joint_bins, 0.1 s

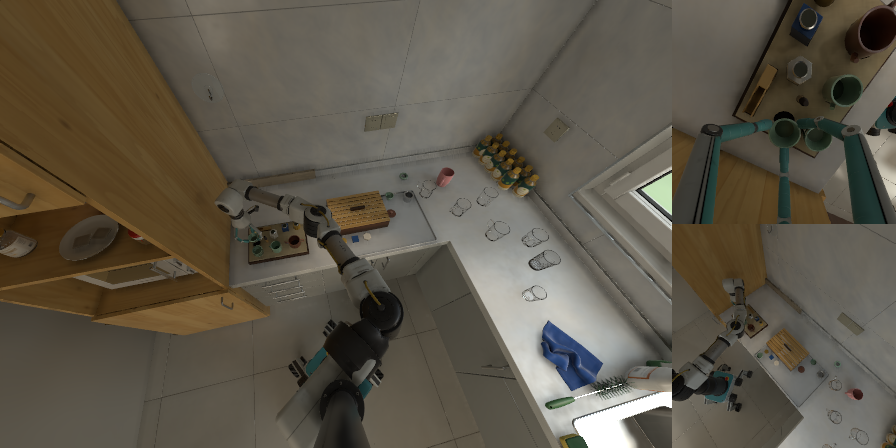R joints 80 21 -73 47 -107 91 58, 706 -137 88, -1 0 -100, -83 56 1, 42, tips 0 -26 199, 24 14 199, -24 14 199. Torso joints 364. Base. Head -46 59. Camera 54 -54 1074, 36 -37 -86, -72 -70 0

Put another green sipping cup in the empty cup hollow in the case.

128 127 128 127 128 128 128 40 128 128 128 128 128 128 128 128 128 128 128 128 128 128 128
